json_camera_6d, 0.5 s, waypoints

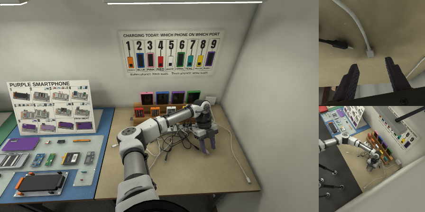R 247 214 763, 23 95 23, 91 -29 31, 46. Base. Head -3 44. Camera 721, 0 -72 -69
{"arm": {"position": [0.247, 0.214, 0.763], "rotation": [-0.356, -0.142, 0.924, 0.907, -0.291, 0.305], "gripper": 0.046}, "base": [0.000, 0.000, 0.000], "head": [-0.047, 0.767]}

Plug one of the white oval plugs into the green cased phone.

{"arm": {"position": [0.246, 0.216, 0.771], "rotation": [-0.260, 0.037, 0.965, 0.931, -0.256, 0.261], "gripper": 0.023}, "base": [0.000, 0.000, 0.000], "head": [-0.047, 0.767]}
